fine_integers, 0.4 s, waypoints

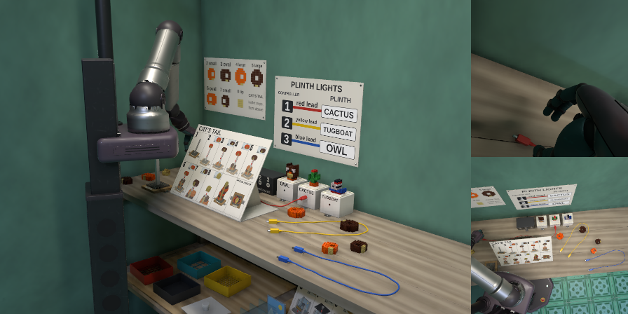R 316 443 106, -1 5 -100, 100 9 0, 43, tips 15 18 124, 23 76 125, 6 76 125, -10 40 66, -22 39 60. Base. Camera -136 -1596 602, 29 93 -24, 95 -30 0
31609,44309,10576,-20941,-22905,-461,4288,1487,1798,12421,2337,7594,12504,614,7578,12507,-982,4009,6599,-2151,3900,5969,0,0,0

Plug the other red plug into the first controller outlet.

31555,44178,7482,-20658,-23095,-489,4317,1494,1744,12425,2331,7511,12547,612,7556,12497,-988,3957,6604,-2109,3853,5953,16,18,3
